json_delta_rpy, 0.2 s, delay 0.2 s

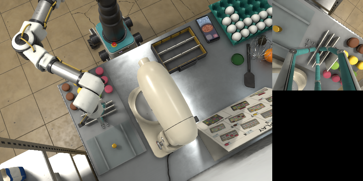R 679 -361 44, 0 0 -100, -100 3 0, 15, tips 0 -14 199, 12 7 199, -12 7 200. Base. Camera 966 -275 1189, -26 11 -96, 48 87 -3

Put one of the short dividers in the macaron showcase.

{"arm": {"position": {"x": -0.3, "y": -0.2, "z": -3.3}}}
